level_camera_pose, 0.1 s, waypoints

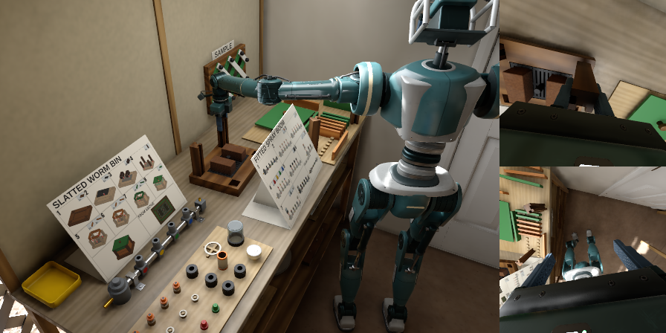R 730 503 1550, 0 100 0, 100 0 -7, 110. L -127 843 1439, 1 100 0, 41 0 91, 36. Base. Camera 1835, -1 59 80, 100 1 0
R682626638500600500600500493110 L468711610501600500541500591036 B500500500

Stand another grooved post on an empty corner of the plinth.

L468711610501600500541500591000
